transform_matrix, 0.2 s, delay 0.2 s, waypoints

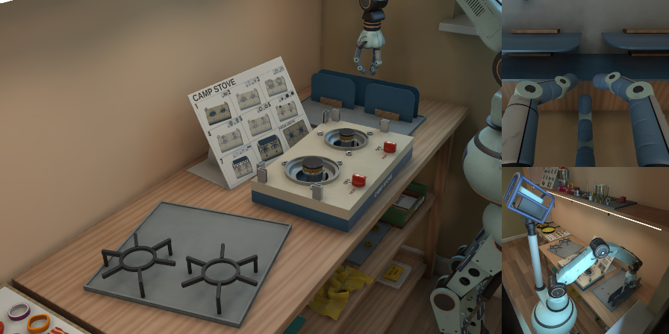R 526 -226 978, -1 0 -100, 86 -52 0, 22, tips 0 -19 147, 16 10 147, -17 9 146. Base. Camera -269 1634 1714, 51 -71 -49, -82 -57 -4
matrix: 0.516 0.857 -0.006 0.526 0.857 -0.516 -0.002 -0.226 -0.004 -0.004 -1.000 0.978; gripper: 0.022; thumb: 0.000 -0.019 0.147; index: 0.016 0.010 0.147; middle: -0.017 0.009 0.146
base: 0.000 0.000 0.000

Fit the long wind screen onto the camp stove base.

matrix: 0.508 0.861 0.001 0.536 0.861 -0.508 -0.001 -0.226 0.000 0.001 -1.000 0.940; gripper: 0.013; thumb: 0.000 -0.013 0.147; index: 0.012 0.007 0.147; middle: -0.013 0.007 0.146
base: 0.000 -0.001 0.000
